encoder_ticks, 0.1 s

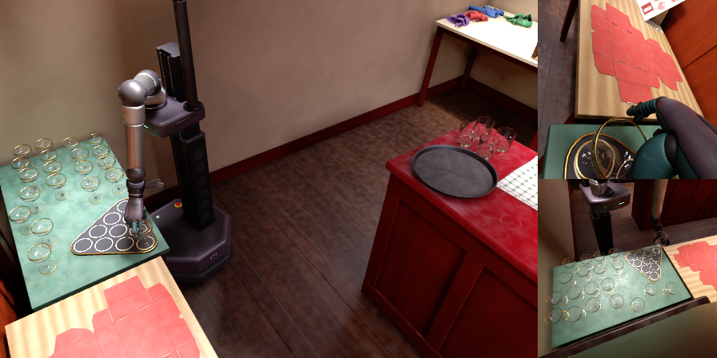R joints -52 67 -9 105 -7 -29 13, 403 349 116, 1 -2 -100, 71 71 0, 96, tips 15 -12 123, 24 106 124, 6 106 125, -10 41 65, -21 39 59. Torso joints 836. Base. Camera 893 1605 1483, -53 -53 -66, -71 70 0
1458,2812,1949,3240,1967,1720,2197,96,15,-12,123,24,106,124,6,106,125,-10,41,65,-21,39,59,836,0,0,2048

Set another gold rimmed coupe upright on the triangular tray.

1428,2762,1922,3288,2051,1734,2212,96,15,-13,123,24,106,124,6,107,125,-10,41,65,-21,39,59,836,0,0,2048
